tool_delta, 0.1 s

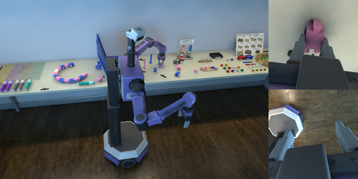R 371 984 867, 0 100 0, 17 0 -99, 94. L 358 1189 1955, 0 100 0, 93 0 -38, 35. Base. Camera 1234, 2 63 77, 100 -3 0

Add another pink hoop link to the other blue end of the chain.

R500500500500500500500 L491502459500500504466 B500500500
